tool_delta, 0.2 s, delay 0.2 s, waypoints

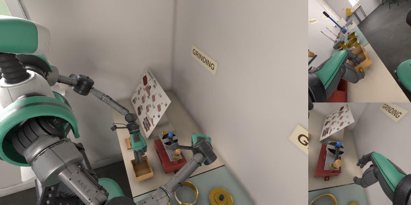R 170 687 495, 4 99 17, 19 -17 97, 38, tips 15 20 124, 23 73 126, 6 73 125, -10 40 66, -21 39 60. L -105 854 568, 6 98 -18, -32 19 93, 20, tips 15 -29 124, 23 -64 125, 6 -64 125, -9 -41 58, -21 -40 52. Base. Camera 906, -1 64 77, 100 2 0

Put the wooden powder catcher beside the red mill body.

R501501500500500500499t500500500i501499499m500500500r500500500l500500500 L505498497499499493485t501481494i499510497m500509496r499499498l500499499 B500500499
